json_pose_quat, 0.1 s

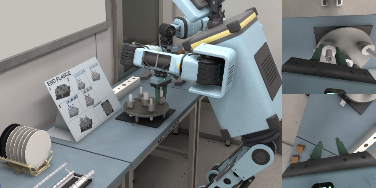R 457 -274 166, 0 1 -100, 71 70 1, 44. L 391 -57 82, 0 0 -100, 27 96 0, 39. Base. Camera -411 1769 908, 42 -83 -37, -90 -45 -1
{"right": {"position": [0.457, -0.274, 0.166], "rotation": [0.002, -0.387, -0.922, -0.004], "gripper": 0.044}, "left": {"position": [0.391, -0.057, 0.082], "rotation": [0.001, -0.134, -0.991, 0.001], "gripper": 0.039}, "base": [0.000, 0.000, 0.000]}

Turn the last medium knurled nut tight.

{"left": {"rotation": [0.001, -0.362, -0.932, 0.000], "gripper": 0.031}}
